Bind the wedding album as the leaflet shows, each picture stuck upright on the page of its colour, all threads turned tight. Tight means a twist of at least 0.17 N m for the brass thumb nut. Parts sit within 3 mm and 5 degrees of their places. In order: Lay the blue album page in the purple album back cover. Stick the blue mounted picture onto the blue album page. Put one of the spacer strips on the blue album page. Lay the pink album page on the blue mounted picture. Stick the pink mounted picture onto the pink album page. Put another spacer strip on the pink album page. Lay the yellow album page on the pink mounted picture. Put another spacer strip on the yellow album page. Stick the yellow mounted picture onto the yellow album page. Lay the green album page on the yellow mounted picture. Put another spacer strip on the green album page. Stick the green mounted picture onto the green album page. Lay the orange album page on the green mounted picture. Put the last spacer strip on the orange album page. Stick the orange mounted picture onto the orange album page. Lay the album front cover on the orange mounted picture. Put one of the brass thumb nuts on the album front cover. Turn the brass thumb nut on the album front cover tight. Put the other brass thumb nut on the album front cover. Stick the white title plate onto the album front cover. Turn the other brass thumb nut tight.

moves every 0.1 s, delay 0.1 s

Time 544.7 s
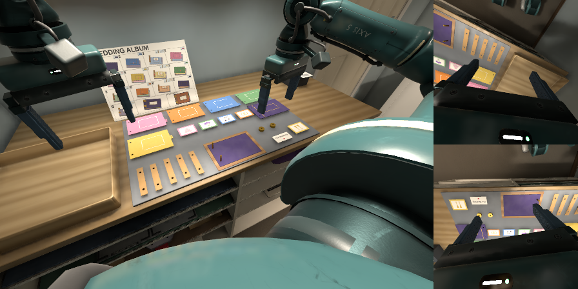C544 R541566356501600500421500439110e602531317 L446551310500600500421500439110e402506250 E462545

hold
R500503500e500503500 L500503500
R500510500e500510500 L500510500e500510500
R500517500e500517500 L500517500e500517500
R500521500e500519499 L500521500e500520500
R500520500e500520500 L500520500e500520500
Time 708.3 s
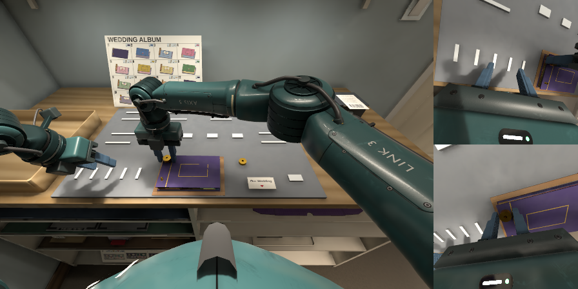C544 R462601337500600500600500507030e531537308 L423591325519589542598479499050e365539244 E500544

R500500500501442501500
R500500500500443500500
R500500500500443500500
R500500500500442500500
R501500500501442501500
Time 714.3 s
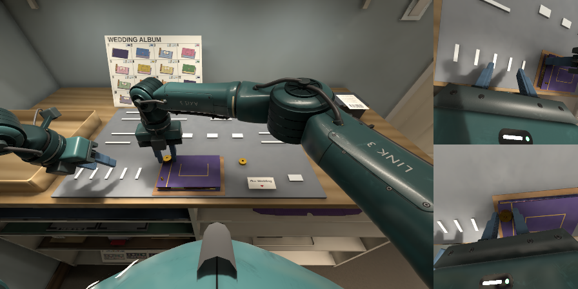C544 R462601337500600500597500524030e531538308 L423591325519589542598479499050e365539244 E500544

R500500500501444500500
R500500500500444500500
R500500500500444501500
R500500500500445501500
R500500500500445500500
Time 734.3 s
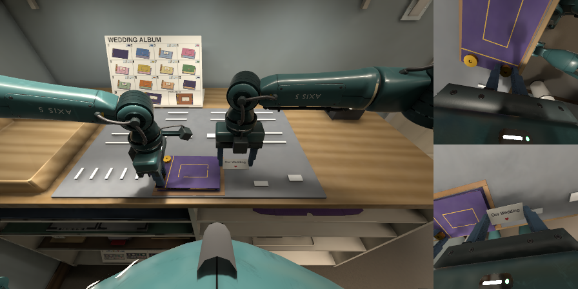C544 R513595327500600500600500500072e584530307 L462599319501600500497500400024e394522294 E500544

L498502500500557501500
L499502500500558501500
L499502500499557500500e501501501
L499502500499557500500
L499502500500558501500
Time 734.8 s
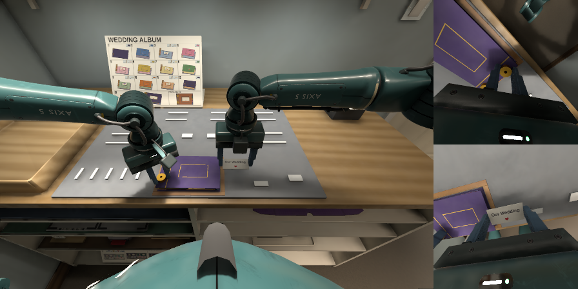C544 R513595327500600500600500500072e584530307 L462599319500600500409500458024e394523294 E500544

L499502501500558501500
L499502501499557500500e499502500
L499502501499557500500
L499502500500558500500
L500502500500553500500e499501500
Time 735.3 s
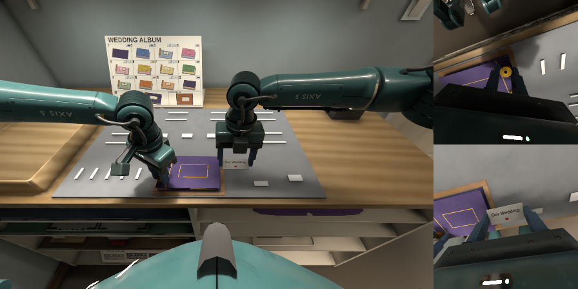C544 R513595327500600500600500500072e584530307 L462599319500600500422500562024e393525294 E500544

L500502500500533500500
hold
L500502500500502500500
hold
hold
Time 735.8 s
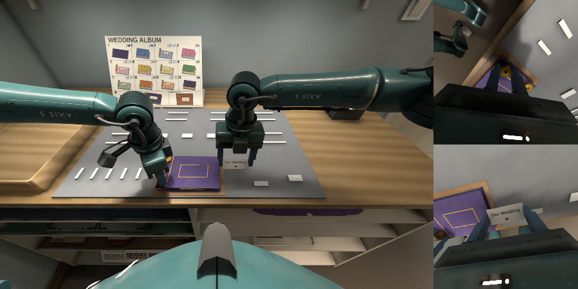C544 R513595327500600500600500500072e584530307 L462599319500600500453500588024e393526294 E500544

L500502500500495500510
L500502500500488500507
L500501500500470500500
L500499500500452500500
L500499500500444500500e502495500
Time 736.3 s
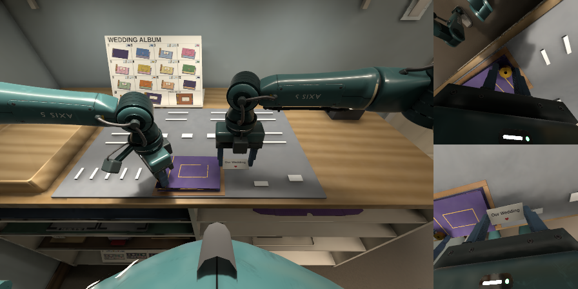C544 R513595327500600500600500500072e584530307 L462600318500600500427500568031e393526294 E500544

L500500501500442500500
L500500501501443500500
L500500500500443500500
L500500499500443500500e502495500
L500500500500443500500
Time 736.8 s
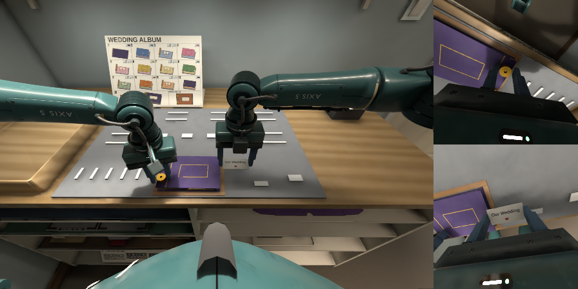C544 R513595327500600500600500500072e584530307 L462599319500600500406500465031e393525294 E500544

L500499500500443500500
L500500500500442500500e501496500
L500500500500442500500
L500500500501443501500
L500500500501443501500e502495500
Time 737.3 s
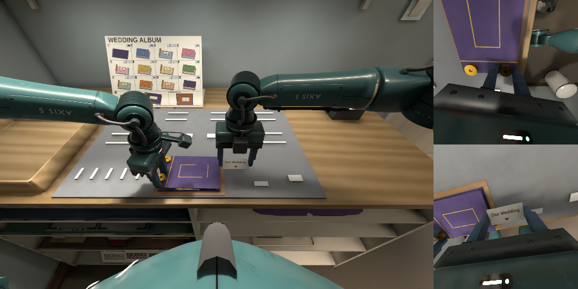C544 R513595327500600500600500500072e584530307 L462599319500600500489500401031e394522294 E500544

L500500500500443500500
L500500500500443500500
L500500500500443500500e502495500
L500500500501443500500
L500500500501443500500
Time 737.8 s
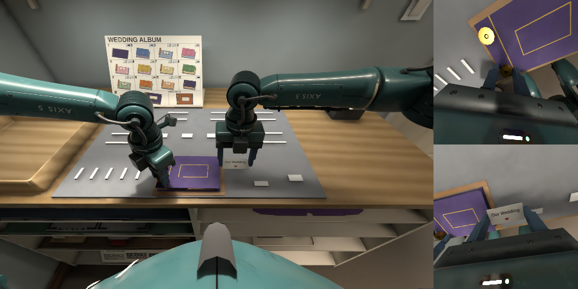C544 R513595327500600500600500500072e584530307 L462599319500600500583500445031e395520294 E500544

L500500500500442500500e502495500
L500500500500442500500
L501500500500443500500
L500500500500443500500e503494500
L500500501500443501500
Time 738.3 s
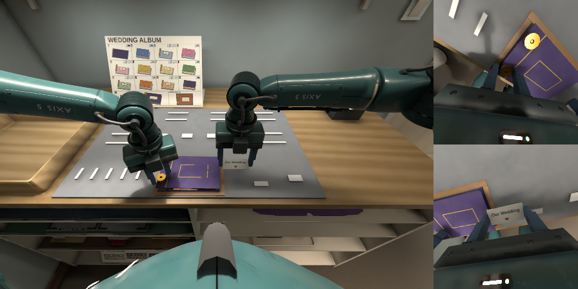C544 R513595327500600500600500500072e584530307 L462600318501600500587500550031e396518294 E500544

L500500500500443501486
L500500500501442500500e503494499
L500500500501450500500
L500499500500492500500
R500500500 L500500500500536500500
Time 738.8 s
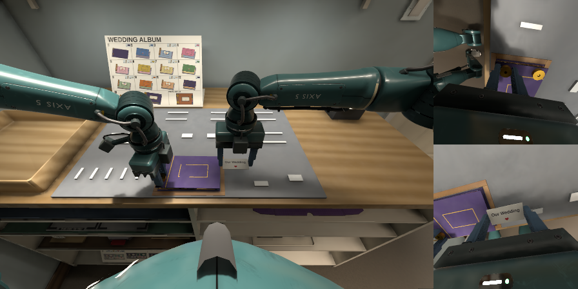C544 R513595327500600500600500500072e584530307 L462599319500600500510500600023e397515294 E500544

L500500500500555500500e497504500
L500500500500558500500
L500500500499559500500
L500500500499559500500e498504500
L500500500500558500500
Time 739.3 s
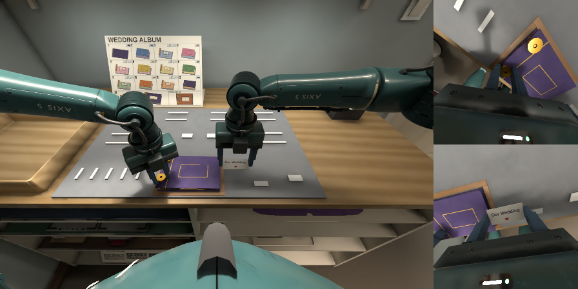C544 R513595327500600500600500500072e584530307 L462600319500600500591500542023e396518294 E500544

L500500499500558500500
L500500499500558500500e498504500
L499500499499559500500
L499500500499558500500
L499500500500558500500e499502500
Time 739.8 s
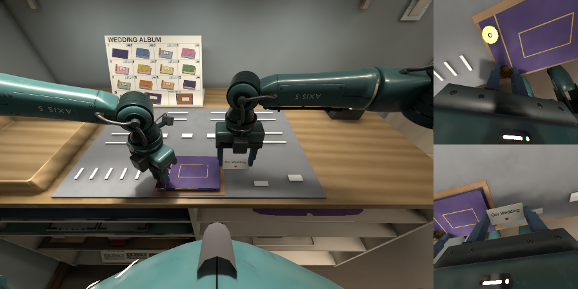C544 R513595327500600500600500500072e584530307 L462600319500600500577500436023e395520294 E500544

L499500500500558500500
L499500500500558500500
L499500500499559500500
L499500500499559500500e500501500
L499500500500558500500
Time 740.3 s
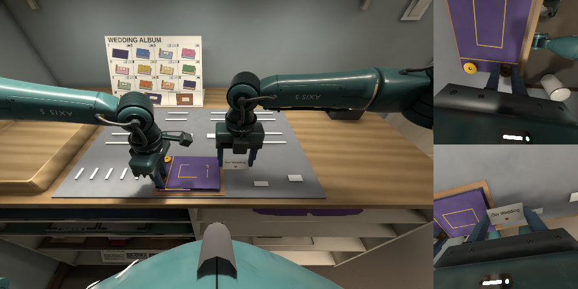C544 R513595327500600500600500500072e584530307 L462600318500600500476500403023e394523294 E500544

L500500500500558500500
L500500500500558500500
L500500500500558500500e499502500
L500500500500558500500
L500500500499558500500
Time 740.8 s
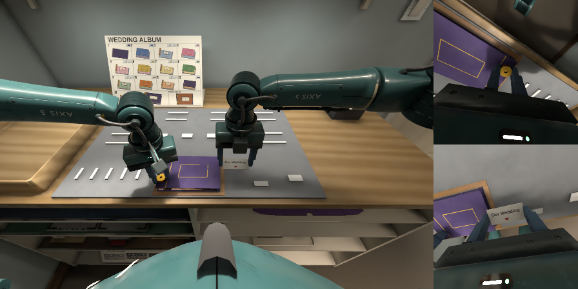C544 R513595327500600500600500500072e584530307 L462600319500600500402500479022e394524294 E500544

L500500500499559500500e499501500
L499500500500559500500
L499500500500558500500
L499500500500554500500e500502500
L499500500500533500500
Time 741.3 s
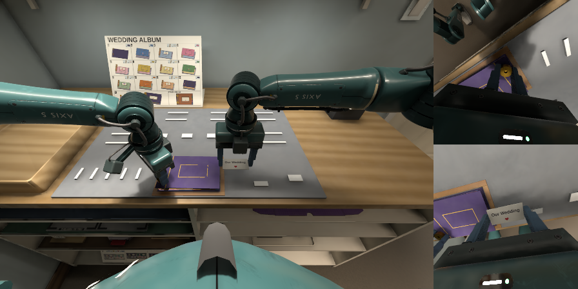C544 R513595327500600500600500500072e584530307 L462600319500600500438500579022e393526294 E500544

L499500500500511500500
hold
hold
L499500500500496500510
L499500500500489500508
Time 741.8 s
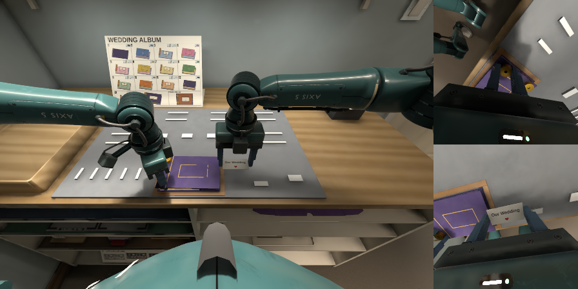C544 R513595327500600500600500500072e584530307 L462600319500600500454500589023e393526294 E500544

L500500500500470500500
L500500500500451500500e501496500
L500500500500444500500
L501500500500443500500
L501500500500442500500e503496501
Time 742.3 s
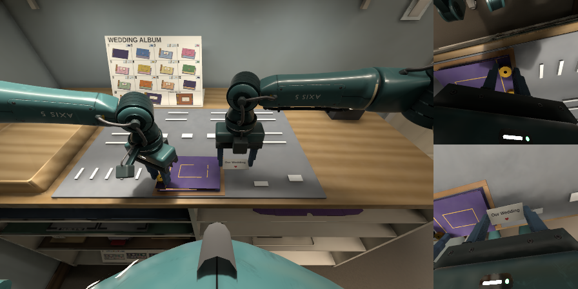C544 R513595327500600500600500500072e584530307 L462600319500600500405500533030e393525294 E500544

L500500500501442500500
L500500500501443500500
L500500500500443500500
L500500500500443500500e501496500
L500500500500443500500
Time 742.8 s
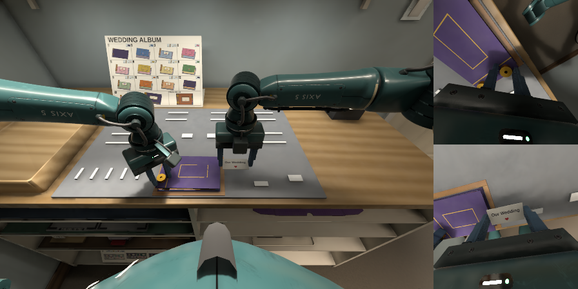C544 R513595327500600500600500500072e584530307 L462600319500600500429500430030e394524294 E500544

L500500500500442500500
L500500500500442500500e502495500
L500500500501443500500
L500500500501443500500
L500500500500443500500e502496500
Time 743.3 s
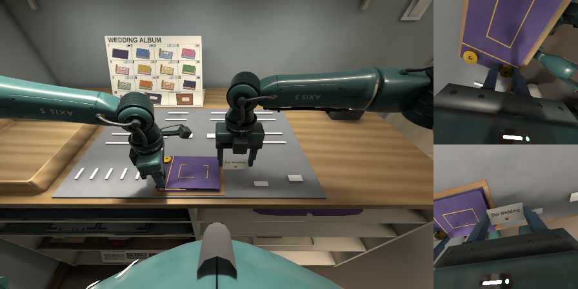C544 R513595327500600500600500500072e584530307 L462600319500600500530500405030e394522294 E500544

L500500500500442500500
L500500500500442500500
L500500500500443500500e502495500
L500500500500443501500
L500500500500443501500
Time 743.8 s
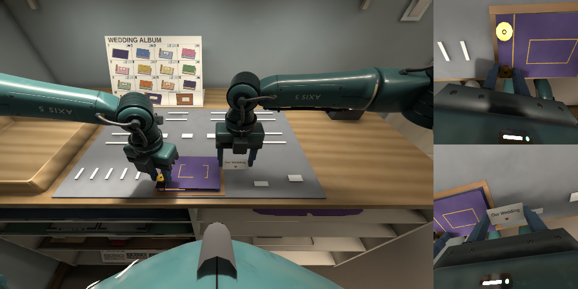C544 R513595327500600500600500500072e584530307 L462600319500600500599500484030e395520294 E500544

L500500500501442500500e502494499
L500499500501442500500
L500499500500443500500
L500500500500443500487e503494500
L500501500500443500500
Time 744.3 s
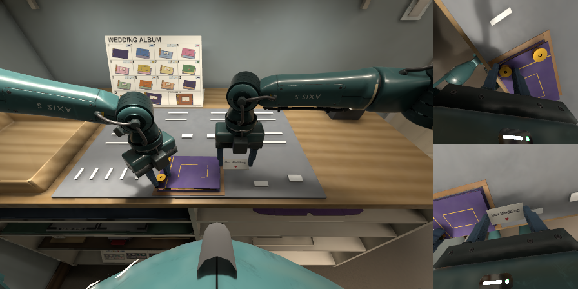C544 R513595327500600500600500500072e584530307 L462600319500600500558500581030e396517294 E500544

L500500500500450500500
L500500500500492500500
L500500500500536500500
L500500500500555500500e499503500
L500500500500558500500
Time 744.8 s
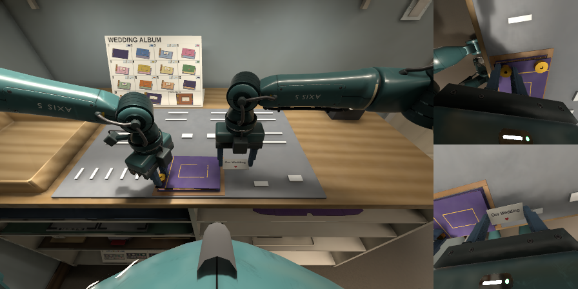C544 R513595327500600500600500500072e584530307 L462600319500600500546500589022e396517294 E500544

L500500500500558500500
L500500500500559500500
L500500500499558500500e500503501
L500500500499558500500
L500500500500558500500
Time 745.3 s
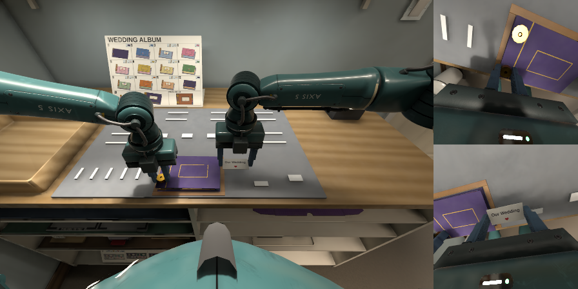C544 R513595327500600500600500500072e584530307 L462600319500600500600500498022e395519294 E500544

L500500500500558500500
L500500500500559500500e499502500
L500500500500559500500
L500500500499558500500
L500500500499558500500e500503501
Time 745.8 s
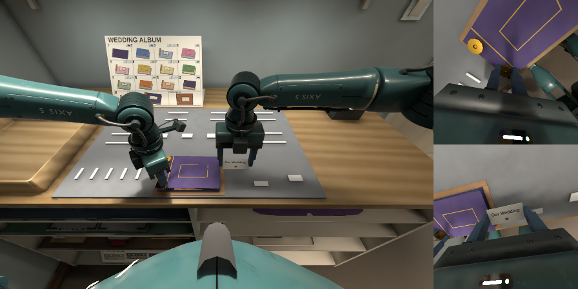C544 R513595327500600500600500500072e584530307 L462600319500600500541500409022e395521294 E500544

L500500500500558500500
L500500500500558500500
L500500500499559500500e499502500
L500500500499558500500
L500500500499558500500
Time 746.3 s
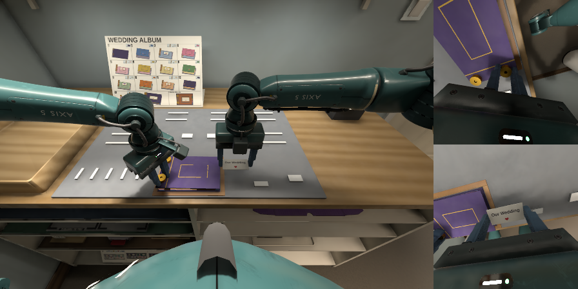C544 R513595327500600500600500500072e584530307 L462600319500600500435500424022e394523294 E500544

L500500500499558500500e501502501
L500500500499559500500
L500500500500559500500
L500500500500558500500e500501500
L500500500500558501500
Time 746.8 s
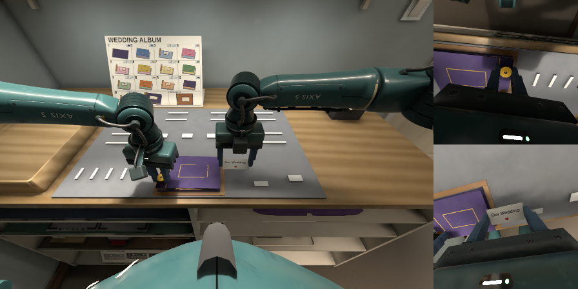C544 R513595327500600500600500500072e584530307 L462600319500600500403500525022e393525294 E500544

L500500500500558501500
L500500500499554500500
L500500500499534500500
L500500500500512500500
hold
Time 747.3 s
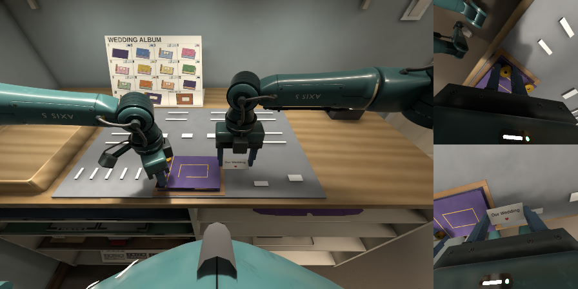C544 R513595327500600500600500500072e584530307 L462600319500600500456500590022e393527294 E500544

hold
L500500500500496500510
L500500500500488500508e503497501
L500500500500470500500
L500500500500452500500
